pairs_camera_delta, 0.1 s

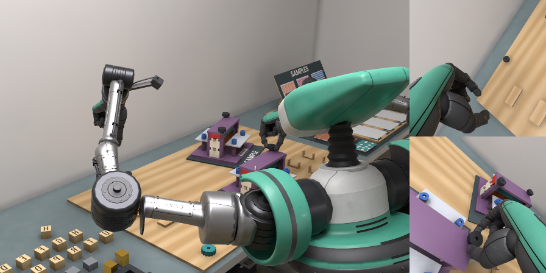R 209 28 1625, -2 93 36, -80 -23 55, 10, tips 15 29 124, 15 65 125, 7 44 63, -10 42 57, -22 41 51. L -234 4 1378, -3 93 37, 39 35 -85, 15, tips 15 -26 124, 15 -68 126, 7 -44 74, -10 -40 66, -22 -39 60. Base. Camera 1566, 2 -93 -37

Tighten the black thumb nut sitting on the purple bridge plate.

R: position x=+0 y=+0 z=+0 rotation rx=-0.3 ry=+27.2 rz=+10.4 grip=-10 thumb thumb_x=+3 thumb_y=+10 thumb_z=-2 index index_x=+2 index_y=-11 index_z=-3 middle middle_x=+0 middle_y=+0 middle_z=+0 ring ring_x=-1 ring_y=+1 ring_z=-1 little little_x=+0 little_y=+0 little_z=+0 | L: position x=-1 y=+0 z=+0 grip=+1 thumb thumb_x=+0 thumb_y=+0 thumb_z=+0 index index_x=+0 index_y=+0 index_z=+0 middle middle_x=+0 middle_y=+0 middle_z=+0 ring ring_x=+0 ring_y=+0 ring_z=+0 little little_x=+1 little_y=+0 little_z=-1 | base forward=+0 left=+0 turn_left=+0.0
